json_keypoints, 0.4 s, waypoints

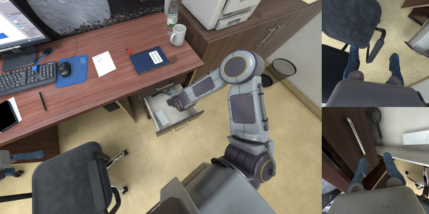R 427 -263 656, 65 -11 -75, -74 14 -66, 36. L 432 346 883, 0 0 -100, 0 -100 0, 72. Base. Camera 206 -33 1271, 31 -22 -93, -58 -81 0
{"right": {"points": [349.7, -249.4, 746.8, 448.1, -267.0, 674.8, 406.6, -259.2, 638.0]}, "left": {"points": [431.9, 345.7, 1003.4, 431.9, 299.7, 883.4, 431.9, 391.7, 883.4]}, "base": [0.0, 0.0, 0.000]}

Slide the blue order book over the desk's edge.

{"right": {"points": [423.9, -235.1, 906.4, 524.4, -253.1, 837.3, 483.9, -245.7, 799.3]}, "left": {"points": [431.9, 345.7, 1003.5, 431.9, 299.7, 883.5, 431.9, 391.7, 883.5]}, "base": [0.0, -0.1, 0.000]}
